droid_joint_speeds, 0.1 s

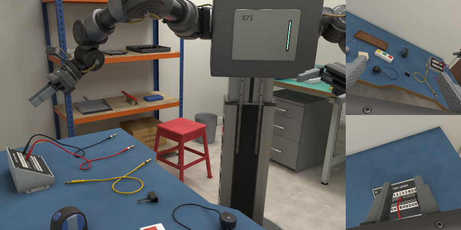R joints 104 12 109 122 50 -55 20, 409 -691 1015, 52 -64 -56, -80 -60 -6, 34. L joints 31 43 -31 141 -37 -26 -90, 461 86 1087, 55 -83 -14, -78 -56 26, 110. Torso joints 743. Camera 1269 -205 1265, -95 -9 -31, -10 100 1

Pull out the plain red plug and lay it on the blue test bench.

[-0.45, -0.38, 0.25, -0.27, -0.76, 0.16, 1.01, 0.69, 0.00, 0.00, 0.00, 0.00, 0.00, -0.01, 0.00, 0.00, 0.001]
